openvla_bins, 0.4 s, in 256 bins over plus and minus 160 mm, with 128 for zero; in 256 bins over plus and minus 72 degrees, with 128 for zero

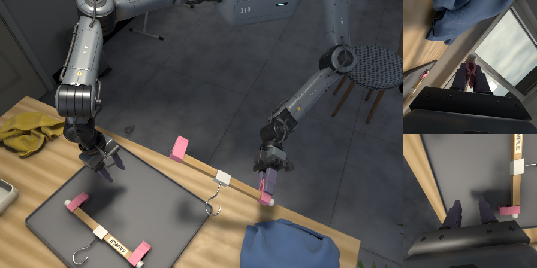R -265 115 874, 19 65 74, -59 68 -44, 40. L 179 160 804, -26 78 -57, 45 -43 -78, 21. Camera 1630, -3 -60 -80

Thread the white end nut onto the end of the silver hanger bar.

71 110 172 134 126 143 110 115 125 129 131 119 135 0
